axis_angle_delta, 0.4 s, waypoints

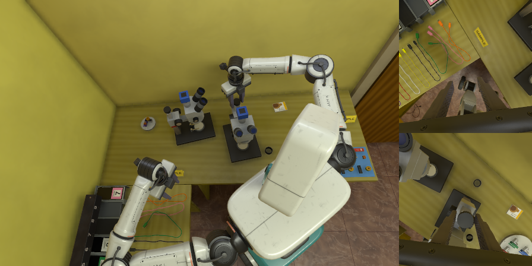R 533 -206 261, 0 0 -100, -9 -100 0, 46. L 341 279 328, 0 0 -100, 50 -87 0, 60. Base. Camera 8 197 1240, 45 -14 -88, -56 -81 -16

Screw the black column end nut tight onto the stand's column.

right position: 0.0 0.0 0.1; rotation: -0.63 0.64 0.44 0.1; gripper: 3.4
left position: 0.0 0.0 0.0; rotation: -0.97 -0.22 0.05 0.4
base: 0.0 0.0 0.0
